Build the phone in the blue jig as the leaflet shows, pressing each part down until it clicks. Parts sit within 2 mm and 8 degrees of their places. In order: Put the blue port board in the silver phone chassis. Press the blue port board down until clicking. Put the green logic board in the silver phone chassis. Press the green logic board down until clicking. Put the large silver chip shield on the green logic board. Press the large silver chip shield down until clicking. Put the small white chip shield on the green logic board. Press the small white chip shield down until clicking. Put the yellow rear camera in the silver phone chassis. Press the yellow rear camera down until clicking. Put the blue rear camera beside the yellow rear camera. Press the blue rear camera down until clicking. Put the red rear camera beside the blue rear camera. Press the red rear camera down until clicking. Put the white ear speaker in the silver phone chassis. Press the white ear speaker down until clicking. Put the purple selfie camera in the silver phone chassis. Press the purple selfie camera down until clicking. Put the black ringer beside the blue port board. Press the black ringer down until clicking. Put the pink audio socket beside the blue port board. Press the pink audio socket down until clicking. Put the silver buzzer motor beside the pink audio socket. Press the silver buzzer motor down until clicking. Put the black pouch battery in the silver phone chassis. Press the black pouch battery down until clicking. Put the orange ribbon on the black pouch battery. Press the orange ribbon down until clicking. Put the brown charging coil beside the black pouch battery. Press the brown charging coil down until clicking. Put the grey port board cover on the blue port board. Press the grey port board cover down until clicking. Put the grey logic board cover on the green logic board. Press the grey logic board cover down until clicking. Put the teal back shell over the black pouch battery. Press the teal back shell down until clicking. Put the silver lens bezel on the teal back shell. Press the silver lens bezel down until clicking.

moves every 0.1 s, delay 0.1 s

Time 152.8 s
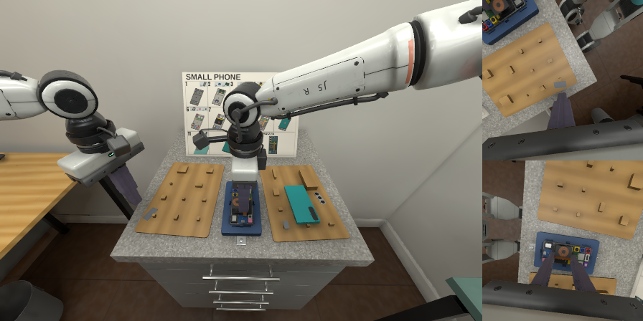C540 R504596319500600500501500600040e568501290 L435591316499600500461500408000e382512264 E500540

R501502500
R502503500
R501504499
R500504499
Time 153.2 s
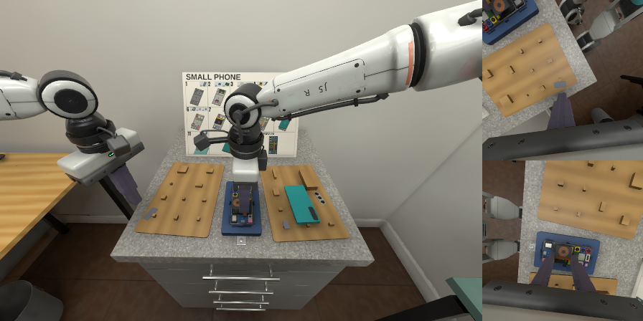C540 R504597319500600500501500600040e568501290 L435591316499600500461500408000e382512264 E500540

R500504500
hold
R500501500
hold
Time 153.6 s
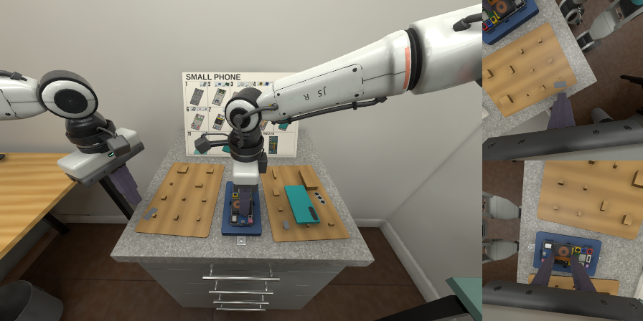C540 R504599319500600500501500600040e568502291 L435591316499600500461500408000e382512264 E500540

hold
R500500500500500499504
hold
hold
hold
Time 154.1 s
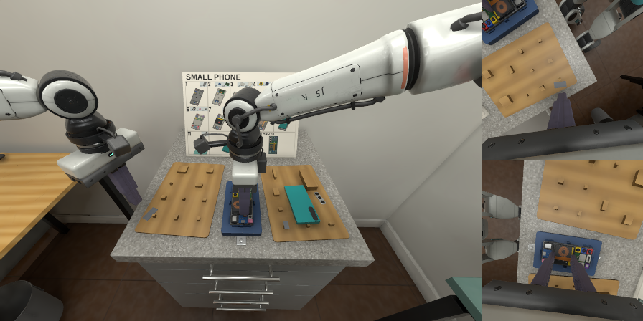C540 R504599319500600500501500600040e567502291 L435591316499600500461500408000e382512264 E500540

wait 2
R500499500
R500497500
R496496494
R488498482
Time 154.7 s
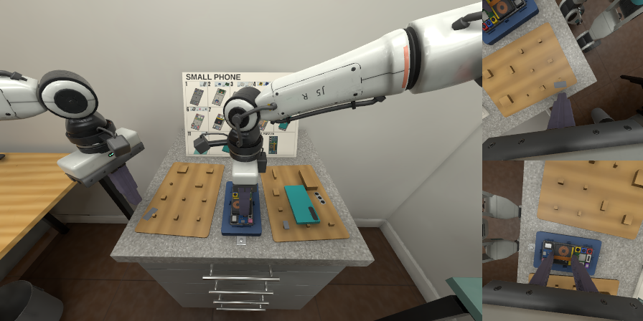C540 R504598319500600500501500600044e567502291 L435591316499600500461500408000e382512264 E500540

R486501479e488491495
R492502488e491494497
R498504497e497500500
R500509500500501500500e499504502
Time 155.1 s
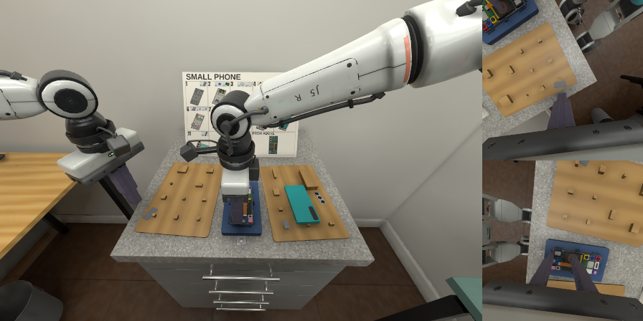C540 R500598312501600500501500600044e564499289 L435591316499600500461500408000e383512264 E500540

R500511500
R501514500
R501515500
hold
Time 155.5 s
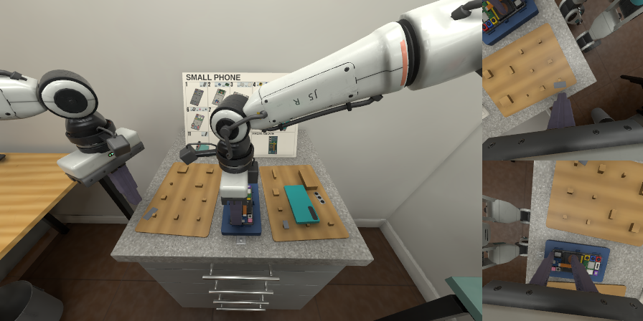C540 R499599312500600502502498600043e563499290 L435591316499600501461500408000e382512265 E500540

R501512500
R501505500
R501500500
R500496500
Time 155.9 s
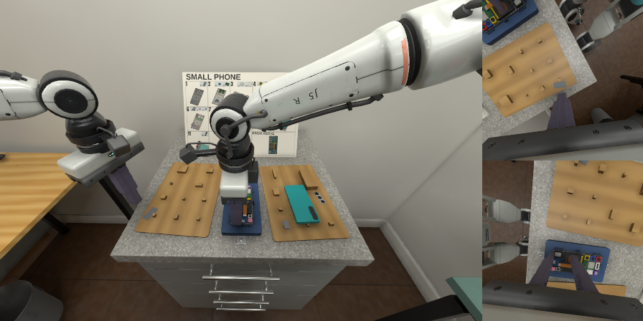C540 R500598312501600501502499600044e563499289 L435591316499600500461500408000e382512264 E500540

R500495500
hold
hold
hold
R514493497500499500484
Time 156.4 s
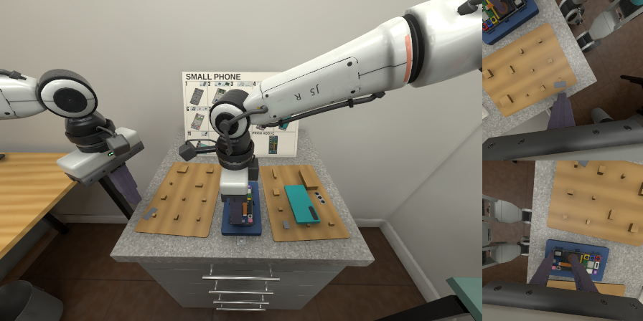C540 R500597312501600500502500600044e564499289 L435591316499600500461500408000e382512264 E500540

R528487495
R541490493500498501500
R550496491500497500500e546492485
R551499491500497500500e545495483
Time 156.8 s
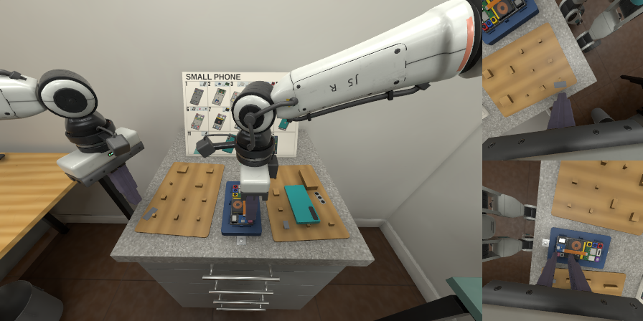C540 R511593310500600501500499600028e576496286 L435591316499600500461500408000e382512264 E500540

R546500492499498500500e541499483
R536501494
R524501496500499499500
R512501498
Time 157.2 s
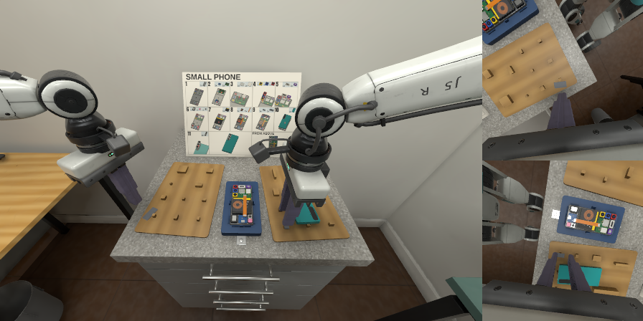C540 R530593306499600500497500600028e594495279 L435591316499600500461500408000e382512264 E500540

hold
R500500500
hold
R499501500
